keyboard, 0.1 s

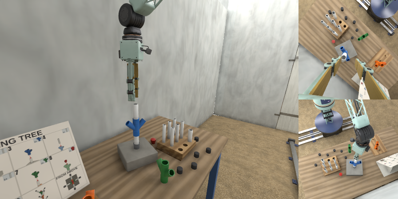R -77 156 658, -1 100 0, -13 0 -99, 60. Camera 534, 0 27 96, 100 -1 0

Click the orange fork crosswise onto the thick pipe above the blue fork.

> a7 f4 s20 e4
